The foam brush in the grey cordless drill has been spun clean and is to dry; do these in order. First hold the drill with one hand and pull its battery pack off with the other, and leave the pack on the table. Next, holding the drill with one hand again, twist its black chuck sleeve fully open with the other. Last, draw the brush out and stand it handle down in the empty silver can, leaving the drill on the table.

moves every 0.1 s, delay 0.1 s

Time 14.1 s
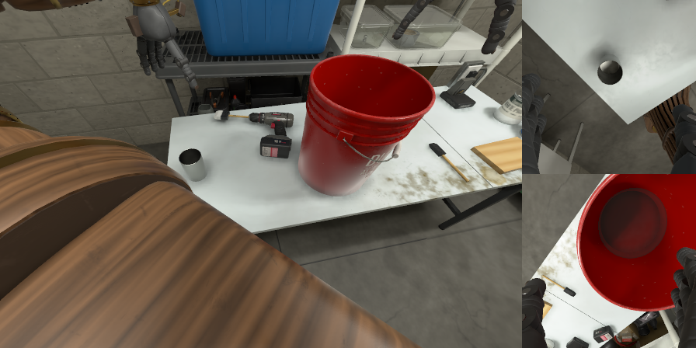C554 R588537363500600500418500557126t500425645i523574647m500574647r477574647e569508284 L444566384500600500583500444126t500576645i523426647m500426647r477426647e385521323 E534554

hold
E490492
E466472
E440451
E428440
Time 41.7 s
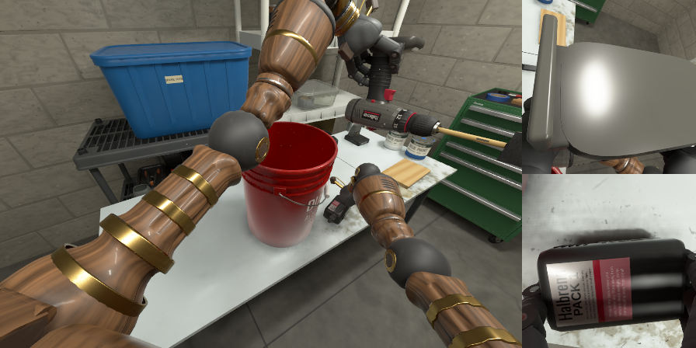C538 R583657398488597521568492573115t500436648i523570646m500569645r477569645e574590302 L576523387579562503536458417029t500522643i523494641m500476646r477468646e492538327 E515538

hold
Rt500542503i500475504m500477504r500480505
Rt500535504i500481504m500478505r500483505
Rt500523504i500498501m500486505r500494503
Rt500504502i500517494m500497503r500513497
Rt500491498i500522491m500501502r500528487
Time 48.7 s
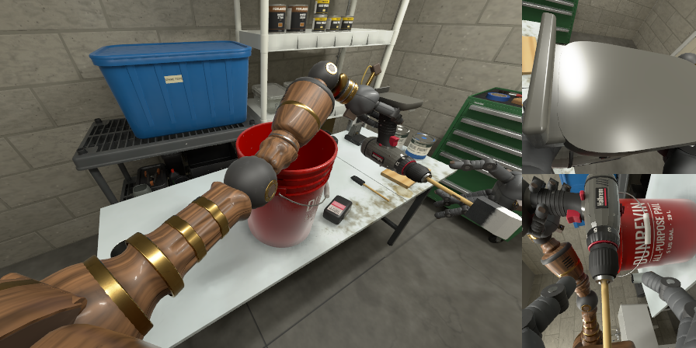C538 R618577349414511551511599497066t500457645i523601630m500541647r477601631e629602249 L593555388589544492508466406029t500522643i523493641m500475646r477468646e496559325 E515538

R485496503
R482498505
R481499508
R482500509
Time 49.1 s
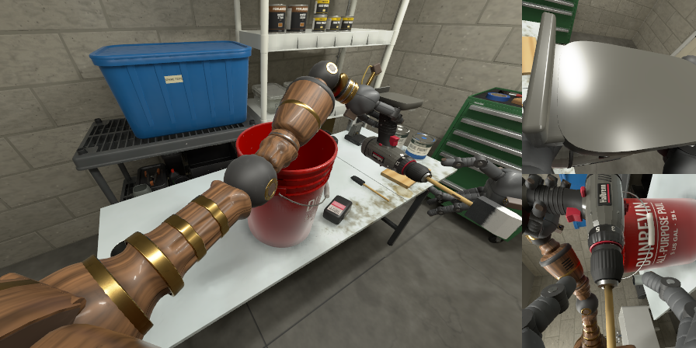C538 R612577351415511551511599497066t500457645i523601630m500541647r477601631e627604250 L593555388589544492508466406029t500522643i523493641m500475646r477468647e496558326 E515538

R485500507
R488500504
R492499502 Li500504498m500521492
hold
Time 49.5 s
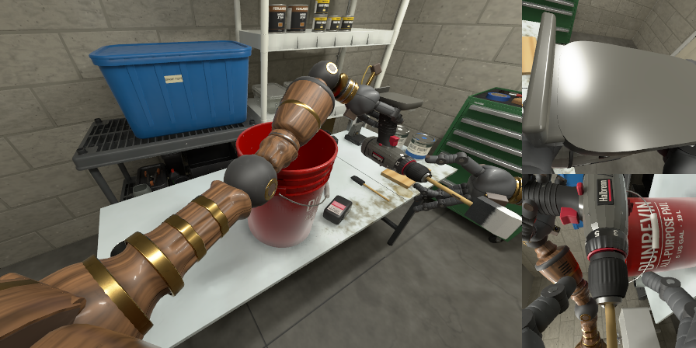C538 R606577354415511551511599497066t500457645i523601630m500541647r477601631e623607253 L593555388589544492508466406029t500522643i523493641m500475646r477468647e496558325 E515538

hold
Rm500499500r500502498
Rt500505500m500495500
hold
Rm500495500
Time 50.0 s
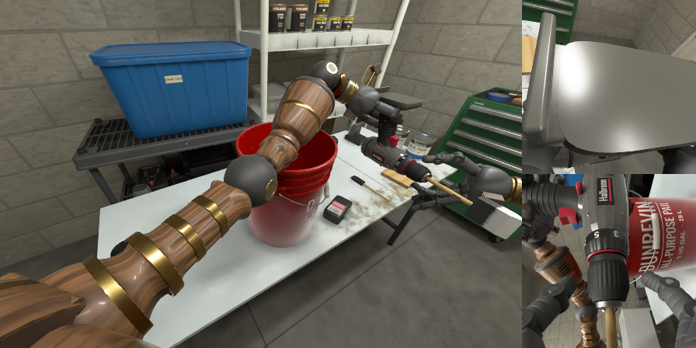C538 R605577355415511551511599497063t500459645i523601630m500539647r477600631e623607254 L593555388589544492508466406029t500522643i523493641m500475646r477468646e496558325 E515538

Rt500505500m500495500
Rt500505500m500495500
Rt500505500m500495500
Rt500505500m500495500
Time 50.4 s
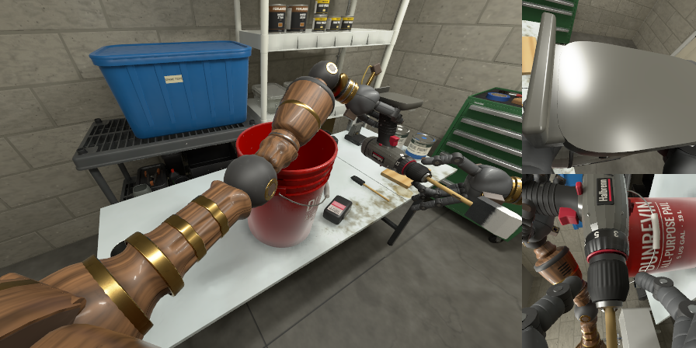C538 R605577355415511551511599497052t500464645i523601630m500533647r477600631e623607254 L593555388589544492508466406029t500522643i523493641m500475646r477468646e496558325 E515538

Rt500505500m500495500
Rt500505500m500495500
Rt500506500m500495500
Rt500506500m500495500
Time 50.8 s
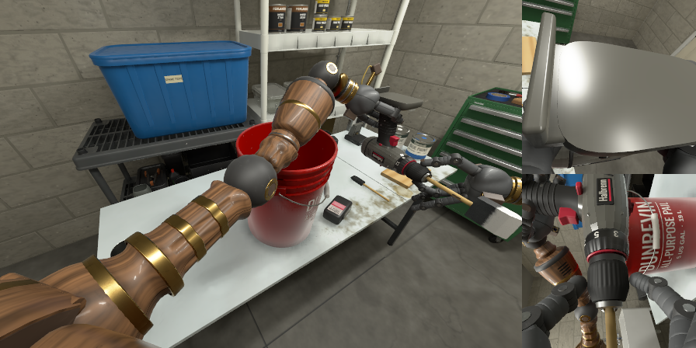C538 R605577355415511551511599497041t500469645i523601630m500528647r477600631e623607254 L593555388589544492508466406029t500522643i523493641m500475646r477468646e496558325 E515538

Rt500506500m500495500
Rt500510497i500500499m500485496r500502498
Rt500525490i500498502m500463483r500499501
Rt500537481i500495504m500448466r500496503
Rt500539479i500494505m500446462r500494505
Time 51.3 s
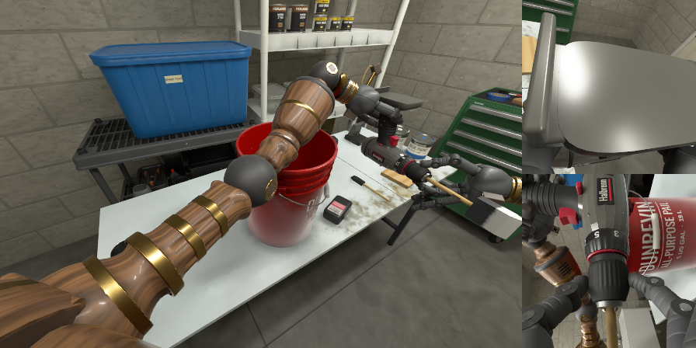C538 R605577355415511551511599497034t500473645i523599633m500525647r477599632e623607254 L593555388589544492508466406029t500522643i523493641m500475646r477468647e496558325 E515538

Rt500540478i500493505m500445461r500493505
Rt500539479i500494505r500494505
Ri500495504r500494504
Ri500494504r500494504
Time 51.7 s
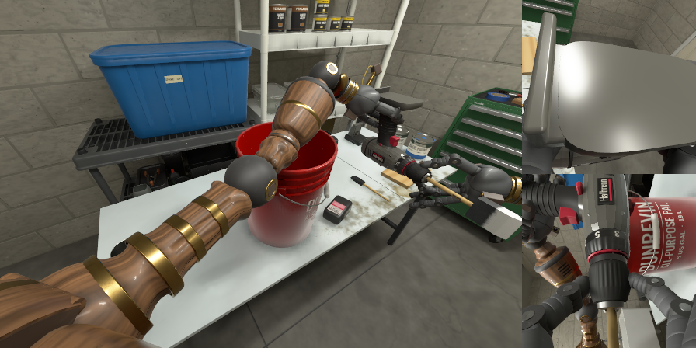C538 R605577355415511551511599496033t500474644i523592638m500525646r477592638e623607254 L593555388589544492508466406029t500522643i523493641m500475646r477468647e496558325 E515538

Ri500497502
R500499498501500495500r500496502
R499498498504499488500
R499497498506498483500i500503498r500497501
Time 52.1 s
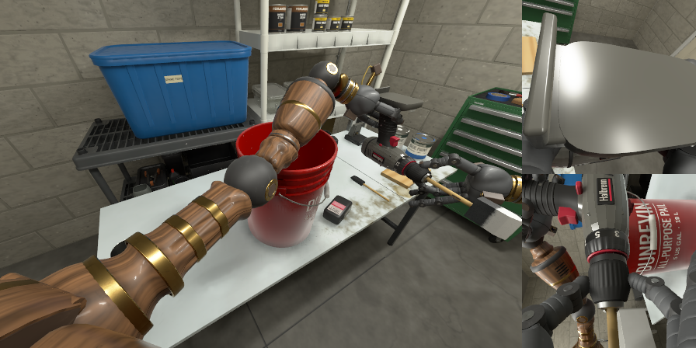C538 R605577355416515551516599498033t500474644i523586642m500525646r477586642e623607254 L593555388589544492508466406029t500522643i523493641m500475646r477468647e496558325 E515538

R499497498506498482500r500496502
R498497498506499482500r500495502
R498497498506499481500r500495502
R499497497506499481500
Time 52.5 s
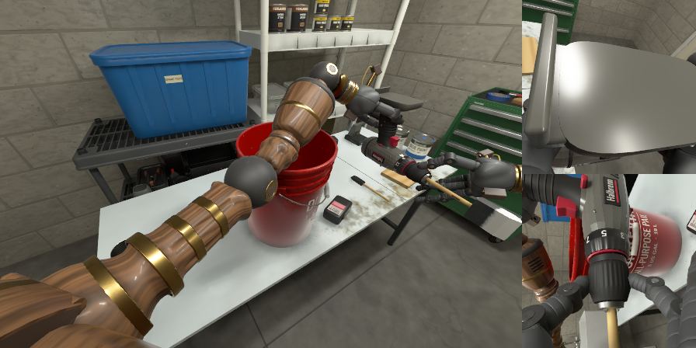C538 R605577355421532552541591506033t500474644i523586642m500525646r477581644e624604257 L593555388589544492508466406029t500522643i523493641m500475646r477468647e496559325 E515538

R499497497506499482500r500497501
R498498497506498482500
R498498498506498482500
R498498498506499482500
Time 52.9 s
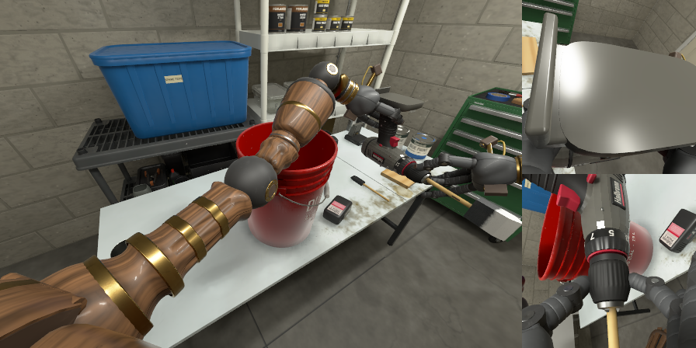C538 R605576355430548554564576515033t500474644i523586642m500525646r477578645e624602260 L593555388589544492508466406029t500522643i523493641m500475646r477468647e496559325 E515538

R498498497506499481500 L497495499
R498498497506498481500
R498498497505498482500
R498499497505499482500
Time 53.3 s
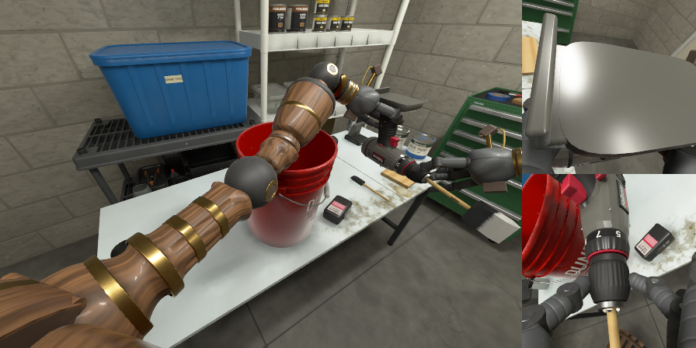C538 R605576355444560557581554522033t500474644i523586642m500525646r477577645e622602262 L593555388589544492508466406029t500522643i523493641m500475646r477468647e496559325 E515538

R498499497506499482500
R498499497506499482500
R498499497506499482500
R498499497506498481500
